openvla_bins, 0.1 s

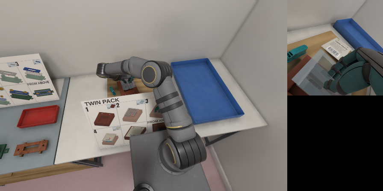R -106 -91 812, -1 41 91, 94 -31 15, 7, tips 12 29 105, 18 49 105, 4 49 106. Base. Head -10 57. Camera 732, 0 -54 -84

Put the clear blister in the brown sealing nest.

128 128 128 128 128 128 0 128 128 128 128 128 128 128 128 128 128 128 128 128 128
